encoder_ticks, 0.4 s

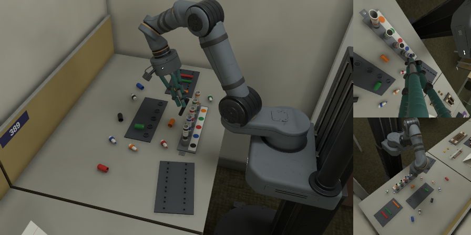R joints -8 33 28 98 -34 96 33, 428 -108 916, -42 11 -90, -91 -10 41, 17. Torso joints 672. Base. Camera 223 851 1705, 17 -73 -66, -97 -26 3
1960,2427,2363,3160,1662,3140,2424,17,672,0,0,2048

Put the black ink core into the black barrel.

1919,2318,2472,3087,1532,3353,2541,13,672,0,0,2048
